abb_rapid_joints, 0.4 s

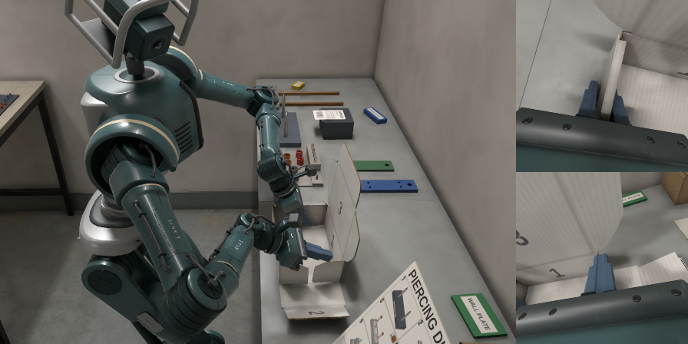R joints 55 59 -95 131 -15 -68 98, 458 -191 104, 89 8 -44, 7 -100 -4, 0. L joints 65 23 -97 108 33 -86 95, 437 48 23, 49 7 -87, 6 -100 -4, 16. Torso joints 387. Base. Camera 291 -1036 889, 1 84 -55, 100 -1 0
T_ROB_R: MoveAbsJ [55.0,59.3,-95.5,130.6,-14.8,-67.6,98.0], vmax, fine, tool0;
T_ROB_R: g_MoveTo 0.0;
T_ROB_L: MoveAbsJ [64.9,22.6,-97.4,108.3,33.3,-86.4,95.3], vmax, fine, tool0;
T_ROB_L: g_MoveTo 16.0;
Set_torso [387.2];
Set_base [0.0,0.0,0.0];

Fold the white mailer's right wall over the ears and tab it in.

T_ROB_R: MoveAbsJ [70.1,75.0,-93.3,131.9,33.4,-50.8,71.7], vmax, fine, tool0;
T_ROB_R: g_MoveTo 0.1;
T_ROB_L: MoveAbsJ [64.3,22.2,-98.6,107.8,30.9,-86.5,96.4], vmax, fine, tool0;
T_ROB_L: g_MoveTo 15.6;
Set_base [-0.1,-0.1,0.0];
